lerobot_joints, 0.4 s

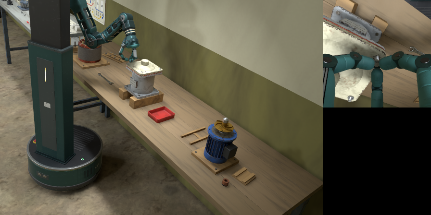R joints 88 22 117 -21 -103 -158, 57 -417 241, 0 0 -100, 52 86 0, 9, tips 0 -14 137, 11 6 137, -11 6 137. Torso joints 728. Base. Camera -1539 -1151 986, 82 25 -51, 37 -92 13
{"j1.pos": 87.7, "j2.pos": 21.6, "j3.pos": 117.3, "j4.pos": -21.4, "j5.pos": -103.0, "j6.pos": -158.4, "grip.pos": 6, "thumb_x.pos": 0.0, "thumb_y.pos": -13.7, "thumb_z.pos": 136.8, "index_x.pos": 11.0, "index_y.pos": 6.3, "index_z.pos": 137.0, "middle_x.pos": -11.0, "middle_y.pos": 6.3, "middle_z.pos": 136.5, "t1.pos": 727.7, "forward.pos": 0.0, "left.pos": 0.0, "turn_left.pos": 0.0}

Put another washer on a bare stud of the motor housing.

{"j1.pos": 87.8, "j2.pos": 20.2, "j3.pos": 116.5, "j4.pos": -20.7, "j5.pos": -100.9, "j6.pos": -157.3, "grip.pos": 0, "thumb_x.pos": 0.0, "thumb_y.pos": -9.2, "thumb_z.pos": 133.8, "index_x.pos": 6.4, "index_y.pos": 5.3, "index_z.pos": 134.1, "middle_x.pos": -7.5, "middle_y.pos": 3.3, "middle_z.pos": 133.5, "t1.pos": 727.7, "forward.pos": 0.0, "left.pos": 0.0, "turn_left.pos": 0.0}
